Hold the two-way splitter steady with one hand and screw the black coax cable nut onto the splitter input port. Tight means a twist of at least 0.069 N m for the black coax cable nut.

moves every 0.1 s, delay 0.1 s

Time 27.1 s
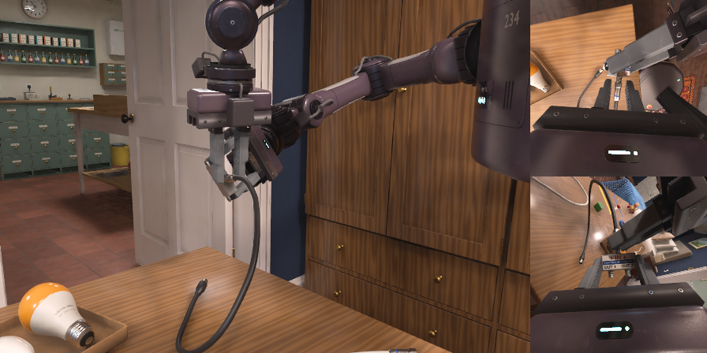C511 R485532415457529415450413496054e573490523 L488532409507598519585484551023e528450332

L504501499522490472500
L504501499521490472500
L505501500521489471500
L506501500520489471500
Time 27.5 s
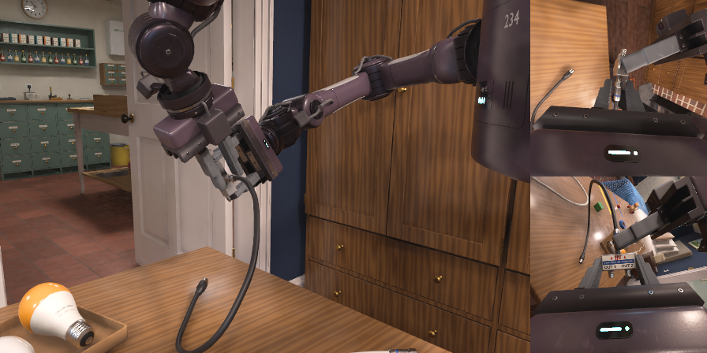C511 R485532415457529415450413496054e573490523 L489531409540576552559436549023e525465323

L506502500519488471500
L506501501519488471500
L506500501519488471500
L506500501519487470500
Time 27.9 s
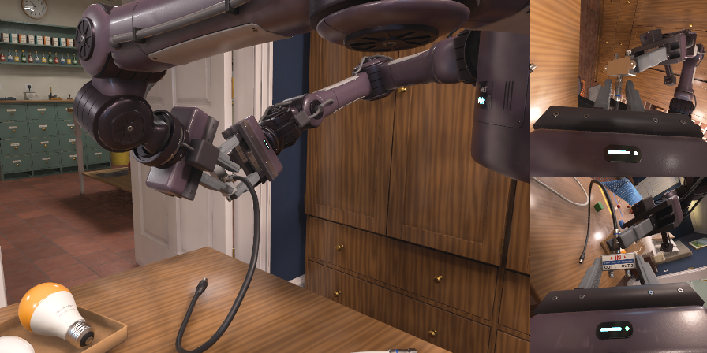C511 R485532415457529415450413496054e573490523 L489531410553536577515407533023e525484318

L507500502518487470500
L506499502517487469500
L506498503516488469500
L506499502515488470500
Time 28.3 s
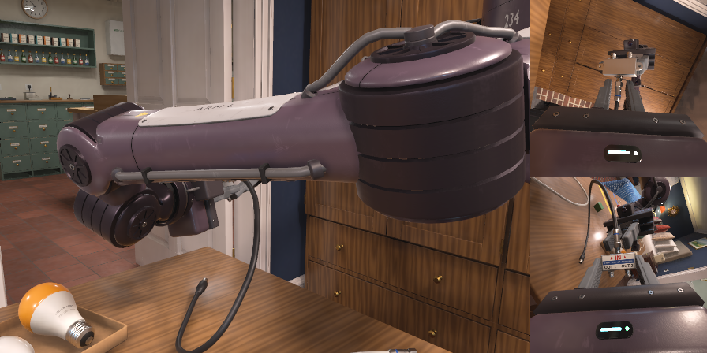C511 R485532415457529415450413496054e573490523 L489531410545497589473404511023e530503314

L505498502514489472500
L504499501513490474500
L503499501510492480500
L502499500507494485485
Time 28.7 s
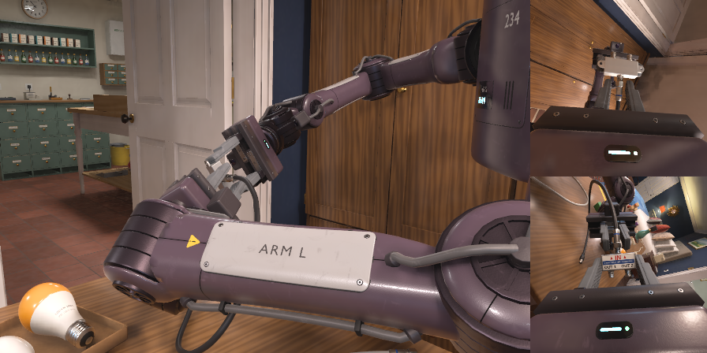C511 R485532415457529415450413496054e573490523 L489530410520464591435425485023e549533316

L502499500504496491500
hold
hold
hold
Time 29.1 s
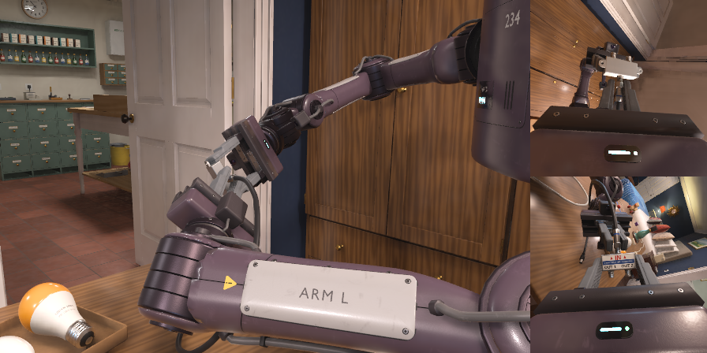C511 R485533415457529414450414496054e573490523 L489530410514460591430431480011e553537317

hold
L504500499500501501500
L504500500498502504497
L504500500495503509500
L505500500491505515500
